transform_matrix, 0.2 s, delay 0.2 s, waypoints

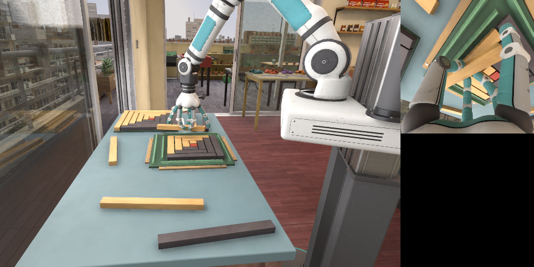R 541 -126 74, 1 0 -100, -20 98 0, 25, tips 0 -21 146, 90 -29 145, 12 17 146, -12 17 146, -91 -30 145. Base. Camera 193 819 424, 27 -89 -36, -95 -30 3
matrix: -0.981 -0.196 0.010 0.541 -0.196 0.981 0.005 -0.126 -0.010 0.003 -1.000 0.074; gripper: 0.025; thumb: 0.000 -0.021 0.146; index: 0.090 -0.029 0.145; middle: 0.012 0.017 0.146; ring: -0.012 0.017 0.146; little: -0.091 -0.030 0.145
base: 0.000 0.000 0.000

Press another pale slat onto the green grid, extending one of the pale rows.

matrix: -0.915 -0.404 0.004 0.507 -0.404 0.915 0.006 -0.167 -0.006 0.004 -1.000 0.061; gripper: 0.011; thumb: 0.000 -0.004 0.137; index: 0.089 -0.028 0.146; middle: 0.010 0.003 0.140; ring: -0.009 0.005 0.140
